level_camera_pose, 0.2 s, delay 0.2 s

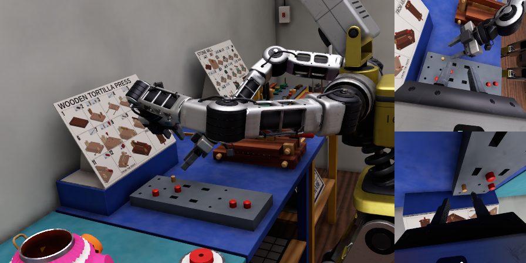R -85 544 1271, -70 71 9, -12 0 -99, 51. L -105 406 1166, 32 76 56, 88 -1 -48, 38. Base. Camera 643, -3 33 95, 100 9 0
R479636568430571509488500401051 L474602541532576556588499452038 B500500500

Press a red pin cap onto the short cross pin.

R479636567430571509488500401051 L474602541531576556588500452038 B498500572
